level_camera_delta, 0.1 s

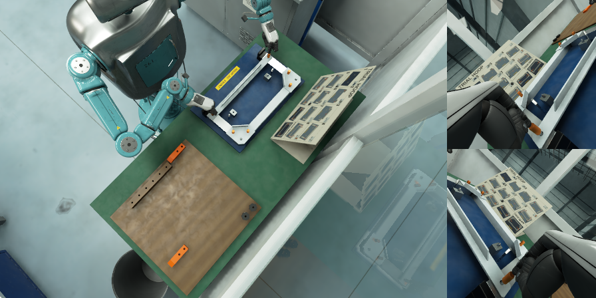R -49 1105 430, 28 95 -11, 88 -30 -36, 0, tips 21 44 80, 18 48 124, 6 44 75. L 222 1105 733, 14 96 -26, -45 29 84, 0, tips 21 -44 80, 18 -45 123, 6 -43 75. Base. Camera 1201, 0 97 23, 100 0 0

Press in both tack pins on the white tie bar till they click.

R500508500500500500500t500500500i500500500m500500500 L499506500500500500500t500499500i499499500m500500500
